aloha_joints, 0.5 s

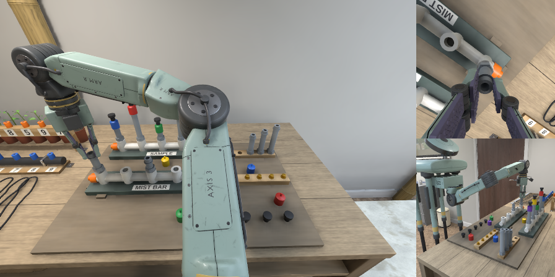R joints 4 117 -83 81 -64 101 42, 636 353 164, 0 0 -100, -63 78 0, 18. Torso joints 603. Base. Head 0 35. Camera 244 0 489, 82 0 -58, 0 -100 0
[0.073, 2.037, -1.442, 1.405, -1.125, 1.757, 0.727, 0.15, 0.603, 0.000, 0.000, 0.000, 0.003, 0.618]

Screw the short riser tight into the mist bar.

[0.071, 2.031, -1.438, 1.406, -1.134, 1.761, 1.937, 0.13, 0.602, 0.000, 0.000, 0.000, 0.004, 0.616]
